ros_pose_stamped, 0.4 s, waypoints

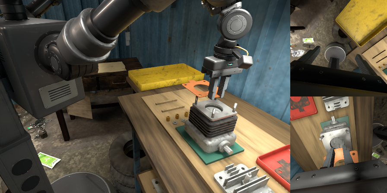R 341 -581 1044, 0 1 -100, -85 52 0, 25. L 550 48 1102, 0 0 -100, 0 -100 0, 110. Camera -173 -690 1297, 70 53 -48, 61 -79 0
right_pose: {position: {x: 0.3407, y: -0.5811, z: 1.0439}, orientation: {x: -0.488, y: 0.873, z: 0.005, w: 0.004}}
right_gripper: {position: 0.0251}
left_pose: {position: {x: 0.5504, y: 0.0479, z: 1.1021}, orientation: {x: 1.000, y: 0.000, z: 0.000, w: 0.000}}
left_gripper: {position: 0.1100}

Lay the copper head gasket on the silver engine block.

right_pose: {position: {x: 0.3104, y: -0.6387, z: 1.0430}, orientation: {x: -0.487, y: 0.873, z: 0.000, w: -0.002}}
right_gripper: {position: 0.0001}
left_pose: {position: {x: 0.5508, y: 0.0479, z: 1.1024}, orientation: {x: 1.000, y: 0.000, z: 0.000, w: 0.000}}
